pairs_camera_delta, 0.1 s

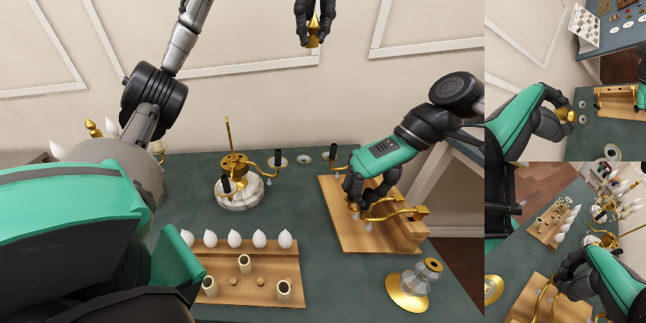R 266 77 412, 22 77 59, -97 13 19, 11, tips 15 34 124, 24 60 125, 6 59 125, -10 43 56, -21 39 54. L 141 -253 394, 12 79 61, -86 38 -33, 19, tips 15 -30 124, 24 -64 125, 6 -63 125, -10 -43 56, -22 -42 51. Base. Head 49 32. Camera 520, -12 -79 -61

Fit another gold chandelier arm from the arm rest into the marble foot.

R: position x=+2 y=-15 z=-11 rotation rx=+0.2 ry=+1.4 rz=+1.1 grip=-11 thumb thumb_x=+2 thumb_y=+15 thumb_z=-5 index index_x=-2 index_y=-8 index_z=-3 middle middle_x=+0 middle_y=-6 middle_z=-3 ring ring_x=+0 ring_y=+0 ring_z=+0 little little_x=+0 little_y=+1 little_z=+0 | L: position x=+0 y=+0 z=-1 grip=-15 thumb thumb_x=+2 thumb_y=-13 thumb_z=-4 index index_x=-1 index_y=+8 index_z=-2 middle middle_x=+0 middle_y=+5 middle_z=-2 ring ring_x=+0 ring_y=+0 ring_z=+0 little little_x=+1 little_y=+1 little_z=+1 | base forward=+0 left=+0 turn_left=+0.0
